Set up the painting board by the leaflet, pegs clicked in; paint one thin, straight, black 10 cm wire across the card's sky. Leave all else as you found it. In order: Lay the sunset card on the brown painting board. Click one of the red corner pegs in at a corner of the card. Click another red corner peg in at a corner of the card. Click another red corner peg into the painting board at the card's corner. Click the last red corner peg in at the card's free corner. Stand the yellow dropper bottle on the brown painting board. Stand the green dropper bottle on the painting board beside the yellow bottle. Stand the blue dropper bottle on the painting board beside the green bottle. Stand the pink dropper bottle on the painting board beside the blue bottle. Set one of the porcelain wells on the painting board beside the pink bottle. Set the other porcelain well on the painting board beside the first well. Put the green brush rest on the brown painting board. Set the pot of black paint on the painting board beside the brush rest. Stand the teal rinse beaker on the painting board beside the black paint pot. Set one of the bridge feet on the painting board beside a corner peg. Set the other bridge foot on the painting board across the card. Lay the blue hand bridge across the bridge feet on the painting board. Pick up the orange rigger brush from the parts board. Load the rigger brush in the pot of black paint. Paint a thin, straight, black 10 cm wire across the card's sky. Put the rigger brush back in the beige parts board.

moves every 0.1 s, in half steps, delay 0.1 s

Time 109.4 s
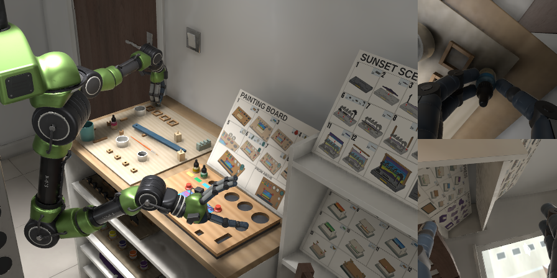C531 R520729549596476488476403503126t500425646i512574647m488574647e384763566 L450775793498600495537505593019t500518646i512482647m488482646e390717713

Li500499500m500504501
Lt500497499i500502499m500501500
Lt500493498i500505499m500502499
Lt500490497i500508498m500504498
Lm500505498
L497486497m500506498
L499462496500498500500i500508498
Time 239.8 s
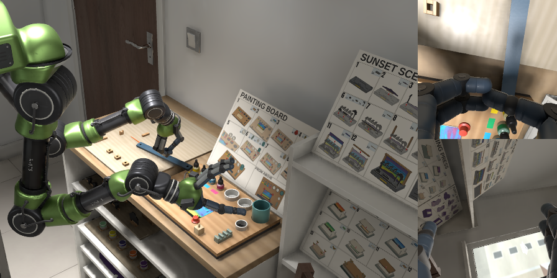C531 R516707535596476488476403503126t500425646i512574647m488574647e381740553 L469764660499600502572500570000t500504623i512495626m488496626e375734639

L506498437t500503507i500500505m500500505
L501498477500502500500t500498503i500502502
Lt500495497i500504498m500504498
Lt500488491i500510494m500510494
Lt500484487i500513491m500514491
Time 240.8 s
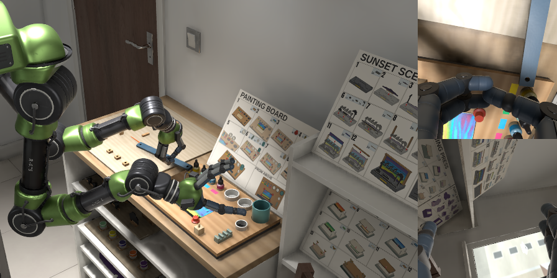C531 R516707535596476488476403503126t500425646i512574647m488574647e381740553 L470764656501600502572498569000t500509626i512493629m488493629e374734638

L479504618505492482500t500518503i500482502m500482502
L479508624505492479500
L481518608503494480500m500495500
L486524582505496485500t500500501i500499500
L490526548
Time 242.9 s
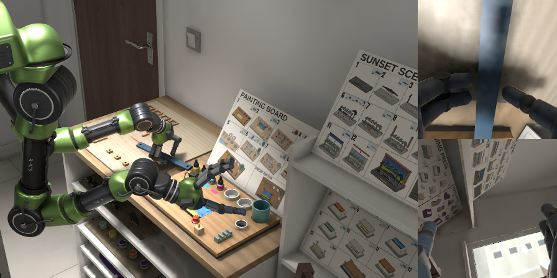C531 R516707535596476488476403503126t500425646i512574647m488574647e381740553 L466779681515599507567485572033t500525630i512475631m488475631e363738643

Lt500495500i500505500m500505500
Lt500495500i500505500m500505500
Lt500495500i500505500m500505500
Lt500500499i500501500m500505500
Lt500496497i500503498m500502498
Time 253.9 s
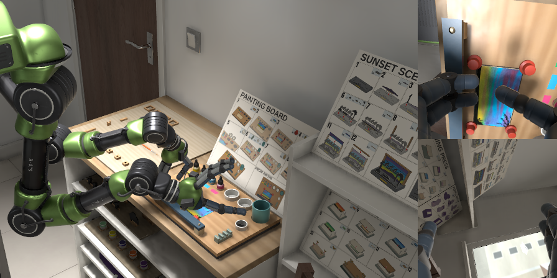C531 R516707535596476488476403503126t500425646i512574647m488574647e381740553 L473764628498600499578502563017t500517629i512483630m488483630e378732631

L473512635i500500501
L473524629501496499500
L477534607500498497500
L482542574501500499500i500501500
L490538542
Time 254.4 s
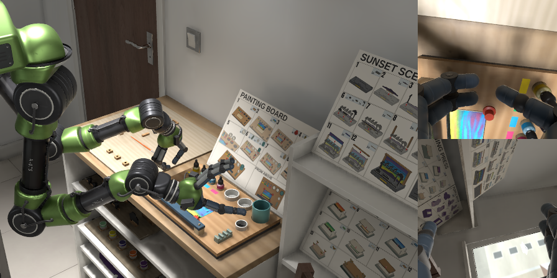C531 R516707535596476488476403503126t500425646i512574647m488574647e381740553 L469768654499600499576501564018t500518629i512483631m488483631e372735638

L495526518501502499500
hold
hold
hold
L497498500
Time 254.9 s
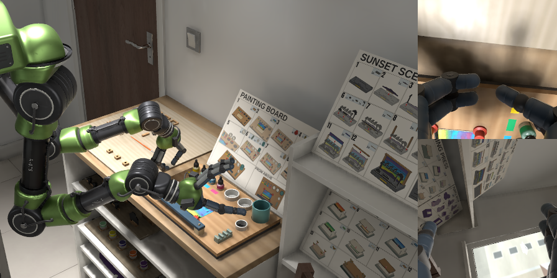C531 R516707535596476488476403503126t500425646i512574647m488574647e381740553 L468772657500600500577500564018t500518629i512483631m488483631e371735639

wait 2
B501503500
B503513500
B506527500
B509540500
B511551500
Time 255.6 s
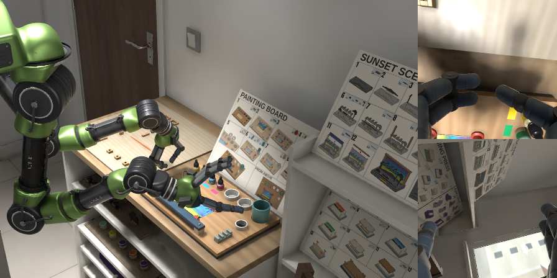C531 R513708543596476488476403502126t500425646i512574647m488574647e376740561 L464772665500600500577500564018t500518629i512483631m488483631e366735648

B513559500
B514564500
B514563500
B513559500
B512551500
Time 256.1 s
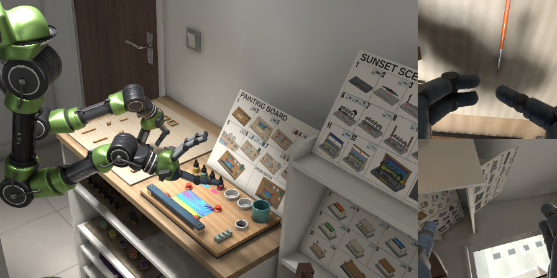C531 R498707573596476488476403503126t500425646i512574647m488574647e362740590 L450772695500600499577500564018t500518629i512483631m488483631e352735676

B509541500
B506528501
B503514501
hold
hold
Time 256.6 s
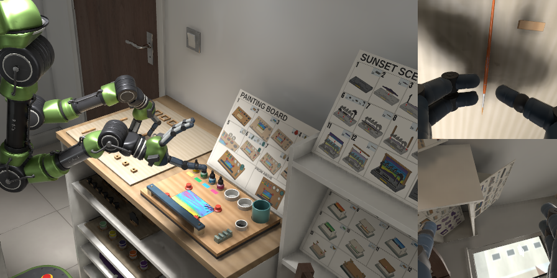C531 R492707585596476488476403503126t500425646i512574647m488574647e357740602 L444772707500600499577500564018t500518629i512483631m488483631e346735688

hold
hold
hold
hold
hold
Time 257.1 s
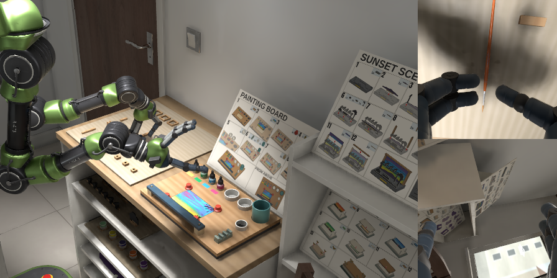C531 R492707584596476488476403503126t500425646i512574647m488574647e357740601 L444772706500600500577500564018t500518629i512483631m488483631e347735688

hold
L499516493
L499532490500502500500
L499548490
L497552494
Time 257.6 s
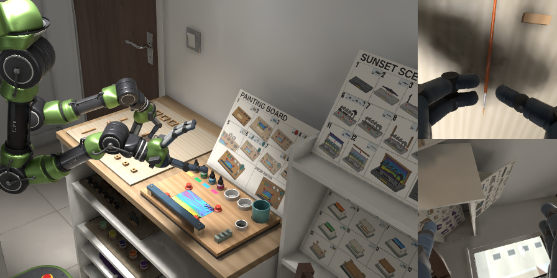C531 R492707584596476488476403503126t500425646i512574647m488574647e357740601 L444776705500600500577500563018t500518629i512483631m488483631e346736687

L499544499
L497534500
hold
hold
hold
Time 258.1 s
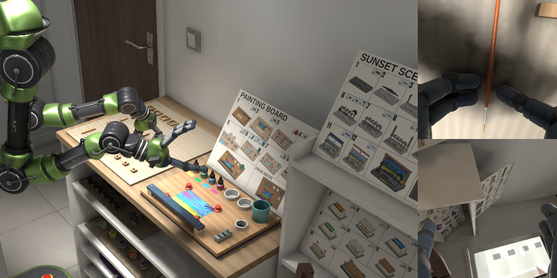C531 R492707584596476488476403503126t500425646i512574647m488574647e357740601 L444782705500600500578500563018t500518629i512483631m488483631e345736687

Lt500496500i500505499m500505499
Lt500495500
Li500505500m500505500
Lt500495500i500505500m500505500
Lt500495500i500505500m500505500
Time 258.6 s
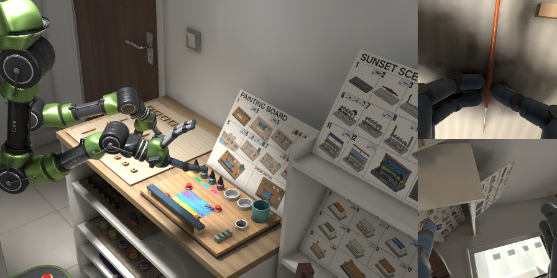C531 R492707584596476488476403503126t500425646i512574647m488574647e357740601 L444782705500600500578500563007t500513629i512489631m488488631e345736687

Lt500495500i500505500m500505500
Lt500495500i500505500m500505500
Lt500498500i500502500m500502500
Lt500498498i500502498m500502498
hold
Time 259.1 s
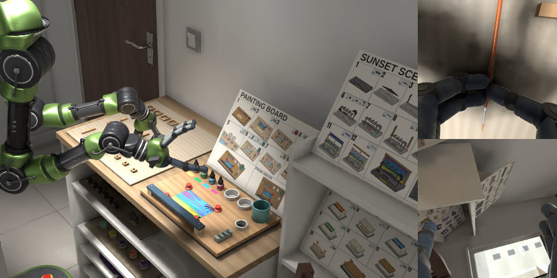C531 R492707584596476488476403503126t500425646i512574647m488574647e357740601 L444782705500600500578500563000t500508629i512493631m488493631e345736687

Lt500497498i500504498m500503498
Lt500497499
L497494500
L497486500t500496499i500504498m500503499
L497480500t500496498i500505497
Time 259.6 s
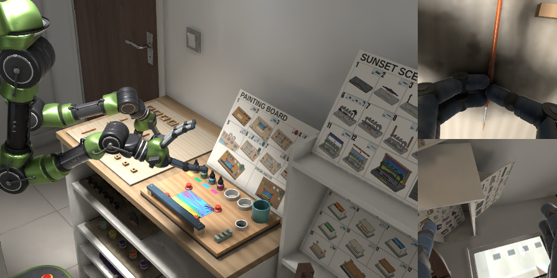C531 R492707584596476488476403503126t500425646i512574647m488574647e357740601 L444782705500600500578500563000t500507629i512493631m488493630e345736687

L500472500t500495498m500504499
L497470500
L497476500t500494496i500506496m500505497
L497484500
Lt500493496i500507496m500506497
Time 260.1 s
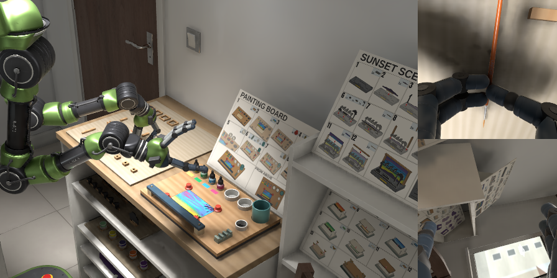C531 R492707584596476488476403503126t500425646i512574647m488574647e357740601 L444777705500600500578500563000t500507629i512493631m488494630e346736687

hold
Lt500492495i500508495m500507496
hold
Lt500491494i500509495
hold
Lt500490493i500510494m500508495
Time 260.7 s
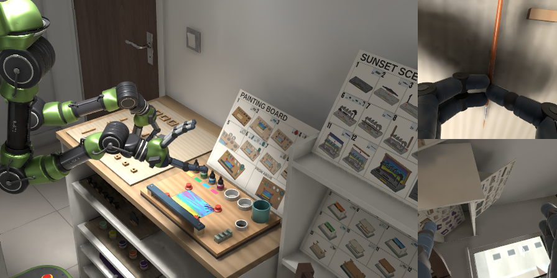C531 R492707584596476488476403503126t500425646i512574647m488574647e357740601 L444777705500600500578500563000t500507629i512493631m488494631e346736687

L499500501
Lt500489492i500510493m500509495
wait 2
L481482506501502499500t500488491i500512492m500510494
L461468514499504499500
L427464530497504497500t500487490
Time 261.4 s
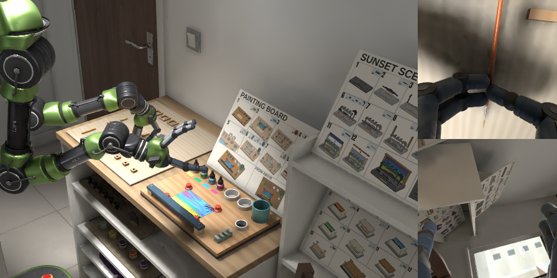C531 R492707584596476488476403503126t500425646i512574647m488574647e357740601 L443776705500600500578500563000t500507629i512494631m488494631e344736687

L397470542496504496500
L374482552t500486489i500513491m500511493
L364490556494502497500
L359496558494500497500t500485488i500514490m500512492
L359500558494498497500
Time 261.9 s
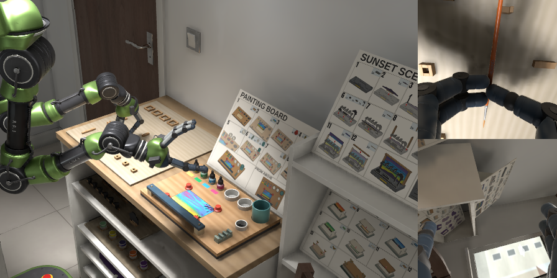C531 R492707584596476488476403503126t500425646i512574647m488574647e357740601 L423771714503600497579499561000t500507629i512494631m488494631e324742688

L360504555496494498500
L364510553496492498500t500484487i500515489m500513491
L382522547496494498500
L407534538497496497500
L441542522
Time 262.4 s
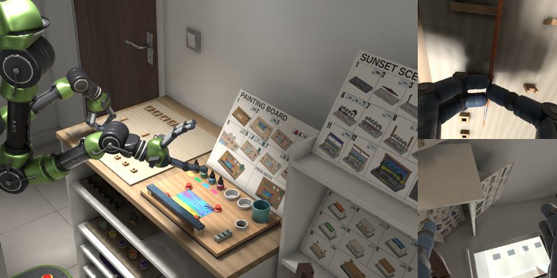C531 R492707584596476488476403503126t500425646i512574647m488574647e357740601 L397773725505600494577500564000t500507629i512494631m488494630e304743682

L469542510
L489530502
hold
hold
hold
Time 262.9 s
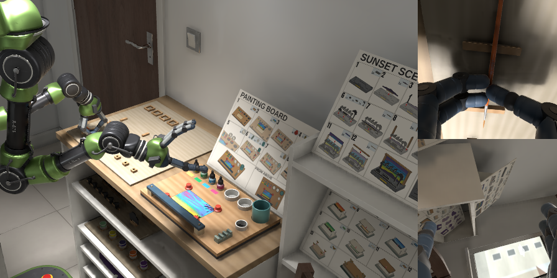C531 R492707584596476488476403503126t500425646i512574647m488574647e357740601 L391780727506600493577500564000t500507629i512494631m488494630e300742679

hold
Lt500485488i500514490m500512492
Lt500489493i500510494m500508496
Lt500496498i500504498m500503499
Lt500501500i500499500m500499500
Lt500502500i500498500m500498500
Lt500504500i500496500m500496500
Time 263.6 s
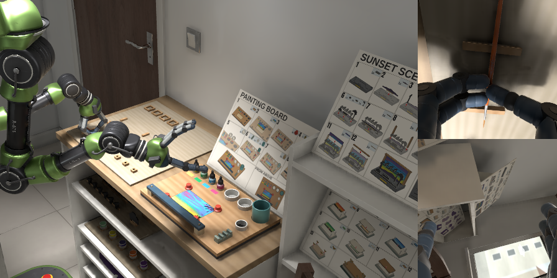C531 R492707584596476488476403503126t500425646i512574647m488574647e357740601 L391780727506600494577500564000t500507629i512493631m488494631e300742679

Lt500505500i500495500m500495500
Lt500507500i500493500m500493500
hold
hold
hold
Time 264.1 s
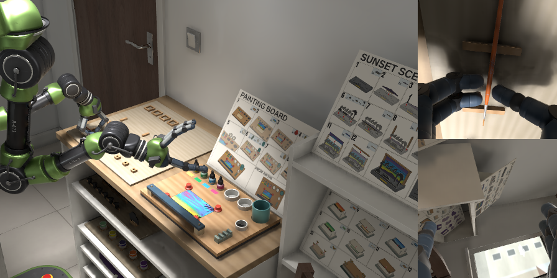C531 R492707584596476488476403503126t500425646i512574647m488574647e357740601 L391780727506600494577500564012t500515629i512486631m488486631e300742679

L499500501501500501500
L500508500507502507500
L503514500512504510500t500496500i500505500m500504500
L503514500512504510500t500495500m500505500
Lt500495500i500506499m500505500
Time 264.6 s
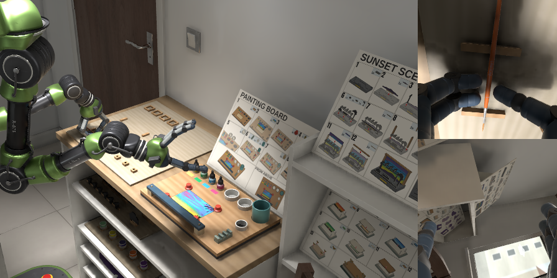C531 R492707584596476488476403503126t500425646i512574647m488574647e357740601 L392782727501600498578500563008t500513629i512488631m488488631e301742680

Lt500495500i500506499m500505500
Lt500495500i500505500m500505500
Lt500499500i500501500m500501500
Lt500498497i500501498m500501498
Lt500496496i500503497m500503497
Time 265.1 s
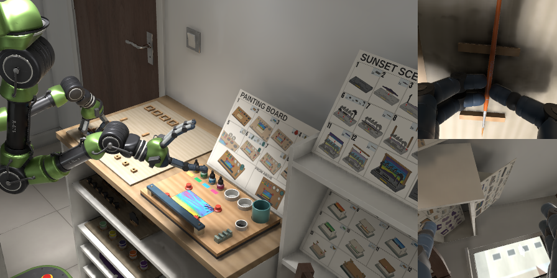C531 R492707584596476488476403503126t500425646i512574647m488574647e357740601 L392782727500600500578500563003t500511630i512491631m488491631e301742680

Lt500494496i500504497
Lt500495497
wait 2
L499498499t500496498
L499494499
L499486499
L499474499
L499466499
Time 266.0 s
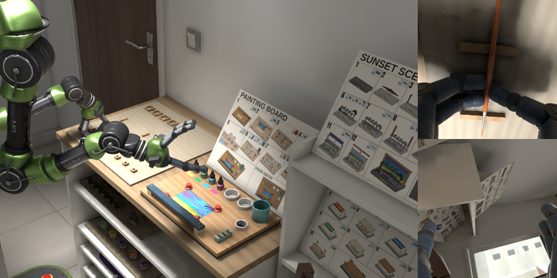C531 R492707584596476488476403503126t500425646i512574647m488574647e357740601 L392781727500600500578500563001t500510629i512491630m488491630e302743681

L499472499
hold
hold
hold
hold
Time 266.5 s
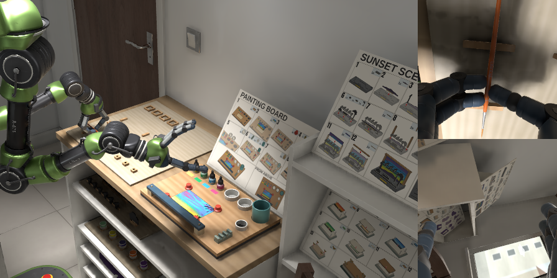C531 R492707584596476488476403503126t500425646i512574647m488574647e357740601 L392777727500600500578500563001t500510629i512491630m488491630e302743681

L518488505506502500500
L544480509513506499500
L583474513524512499500
L613474512533516497500
L633476504537520496500
L643478495538524494500
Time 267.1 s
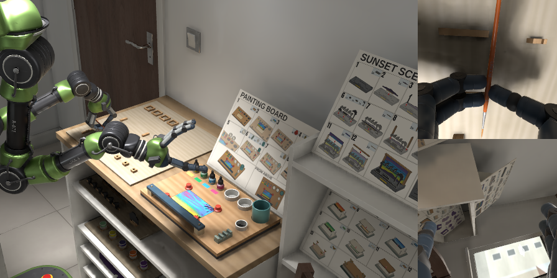C531 R492707584596476488476403503126t500425646i512574647m488574647e357740601 L405773730501599512582492557001t500510629i512491630m488491630e313743686

L646478481540526493500
L645478468538528491500
L642476455537530490500
L636474444536530488500
L631472435534532490500
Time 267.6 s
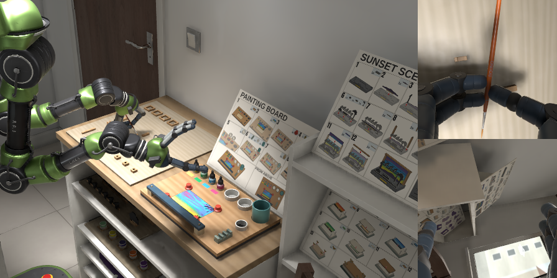C531 R492707584596476488476403503126t500425646i512574647m488574647e357740601 L434769725510592537590476537001t500510629i512491630m488491630e331741687

L627472425533534488500
L620472415531534490500
L615472406530534488500
L608472399529534490500
L601472394526536490500
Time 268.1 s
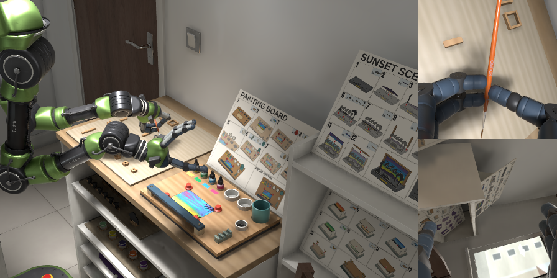C531 R492707584596476488476403503126t500425646i512574647m488574647e357740601 L459764710525581553593464510001t500510629i512491630m488491630e344736682

L594474387526536490500
L587476383523536489500
L579478377523536489500
L574478374523536489500
L568482368522536491500
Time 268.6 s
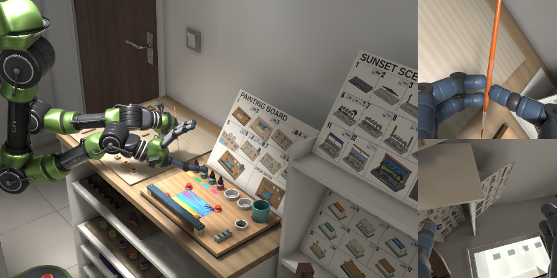C531 R492707584596476488476403503126t500425646i512574647m488574647e357740601 L478759687543569558589459481001t500510629i512491630m488491630e354731675

L561484366522536491500
L553490366520536492500
L542496373517534492500
L530504395513528493500
L520508421509520495500
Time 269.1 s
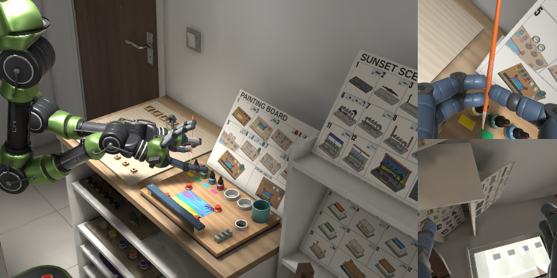C531 R492707584596476488476403503126t500425646i512574647m488574647e357740601 L490757661560558555580459455001t500510629i512491630m488491630e361725666

L510508455506512497500
hold
L499502493
hold
hold
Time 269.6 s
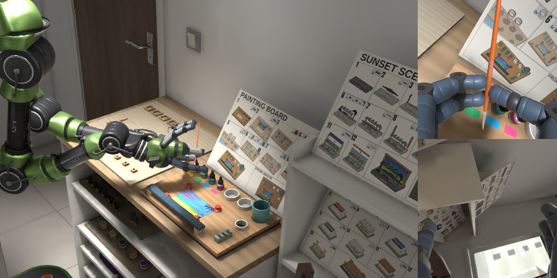C531 R492707584596476488476403503126t500425646i512574647m488574647e357740601 L493758653565555552576460448001t500510629i512491630m488491630e363724664

hold
B500497500
B500490500
B500478500
B499466500
B499455500
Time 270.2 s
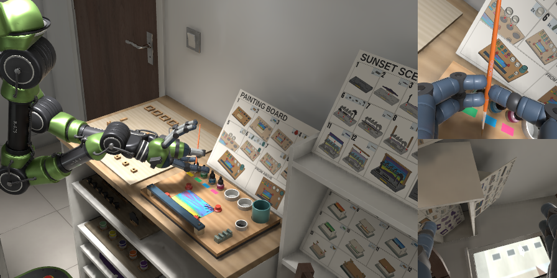C531 R495706581596475488476403503126t500425646i512574647m488574647e362740595 L495758650565555552575459449001t500510629i512491630m488491630e368724658

B499448500
B499442499
B499439499
B499439500
B499441500
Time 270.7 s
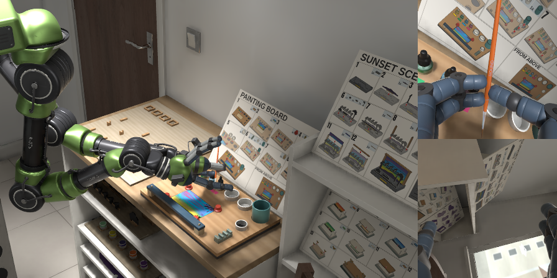C531 R513707557596476488476403503126t500425646i512574647m488574647e379740572 L514758626565555552576460448001t500510629i512491630m488491630e386724635

B499446500
B500453500
B500462500
B500473499
B500485500
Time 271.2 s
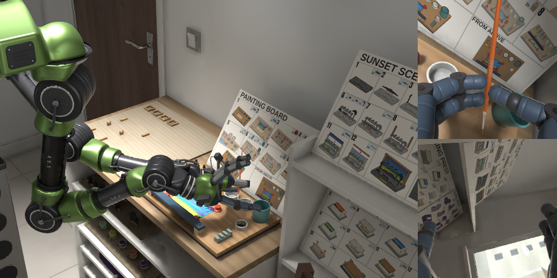C531 R529707538596476488476403503126t500425646i512574647m488574647e393740554 L529758607565555552576460448001t500510629i512491630m488491630e399724617

hold
hold
hold
hold
hold
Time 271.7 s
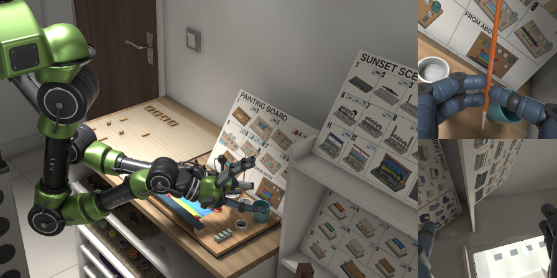C531 R529707537596476488476403503126t500425646i512574647m488574647e394740554 L529758606565555552576460448001t500510629i512491630m488491630e400724617

hold
hold
hold
hold
hold
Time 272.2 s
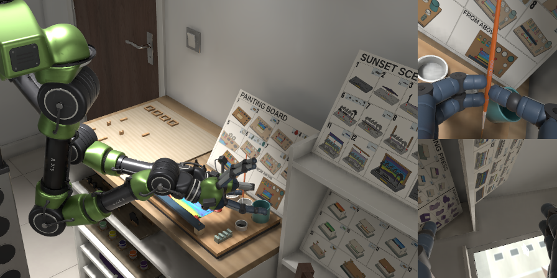C531 R530707536596476488476403503126t500425646i512574647m488574647e394740554 L530758605565555552576460448001t500510629i512491630m488491630e400724616

hold
hold
hold
L499502493
L500508486
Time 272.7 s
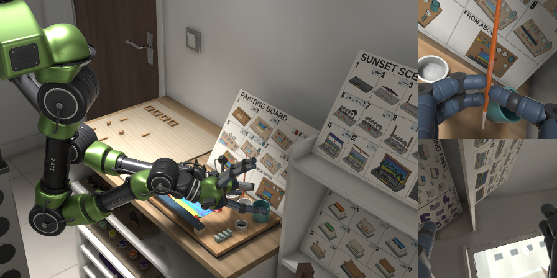C531 R530707536596476488476403503126t500425646i512574647m488574647e394740554 L530758605565555552576460448001t500510629i512491630m488491630e400724616

L499516479
L498522474
L495526472
L494528470
L495524474
